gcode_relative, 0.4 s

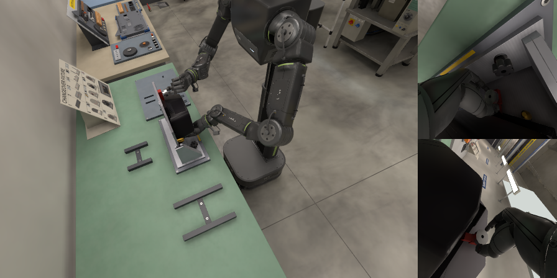R 500 41 1182, 100 0 2, 0 93 36, 21, tips 13 15 104, 12 60 105, 6 37 54, -8 34 48, -18 34 43. L 501 109 961, 100 1 8, -8 38 92, 20, tips 14 -17 105, 12 -62 105, 6 -37 54, -8 -34 48, -18 -34 43. Base. Camera 522 691 1701, -13 -56 -82, -92 38 -11

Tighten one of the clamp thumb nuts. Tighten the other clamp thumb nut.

T1 G91 G1 X1.5 Y-1.6 Z-2.0 A-27.5 B0.4 C0.1 S21.1
T1 M100 (middle) 0.0 -0.5 3.8
T1 M100 (ring) 0.1 -0.2 2.6
T1 M100 (little) -0.3 -0.5 2.2
T2 G91 G1 X1.2 Y-0.2 Z-0.2 A-26.8 B0.1 C-2.0 S21.2
T2 M100 (thumb) -1.4 0.9 0.0
T2 M100 (middle) 0.0 0.2 6.9
T2 M100 (ring) 0.1 0.6 4.6
T2 M100 (little) -0.3 0.5 3.7
